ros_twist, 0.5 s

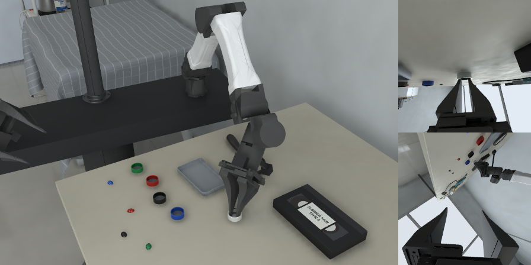R 333 -199 165, 76 63 -18, -37 64 67, 75. L 567 197 19, 45 -60 -66, 80 60 0, 15. Camera 1247 -135 727, -79 29 -55, 37 93 -4

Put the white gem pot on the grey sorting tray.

right_twist: {linear: {x: 0.000, y: 0.000, z: 0.000}, angular: {x: 0.00, y: 0.00, z: 0.00}}
right_gripper: {position: 0.075}
left_twist: {linear: {x: -0.004, y: -0.002, z: 0.022}, angular: {x: -0.01, y: 0.01, z: 0.00}}
left_gripper: {position: 0.015}
